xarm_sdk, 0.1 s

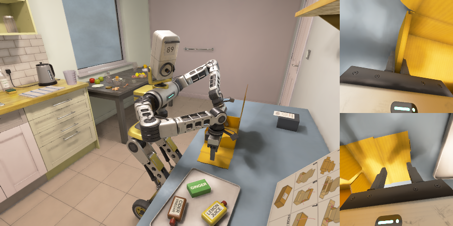R 457 -250 887, -1 6 -100, 2 -100 -6, 55. L 458 112 878, 47 1 -88, 2 -100 0, 9. Base. Camera 584 -982 1434, -40 82 -42, 90 43 -2
right.set_servo_cartesian([457.1, -250.4, 887.1, -176.5, 0.3, 1.1])
right.set_gripper_position(421)
left.set_servo_cartesian([457.6, 112.3, 877.6, 179.8, -28.1, 1.3])
left.set_gripper_position(67)
base.move(0.0, 0.0, 0.0)

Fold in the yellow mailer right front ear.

right.set_servo_cartesian([461.4, -272.2, 885.2, -175.8, 0.2, 1.1])
left.set_servo_cartesian([457.8, 114.0, 868.6, 180.0, -27.9, 1.3])
left.set_gripper_position(33)
base.move(-0.1, -0.1, 0.0)
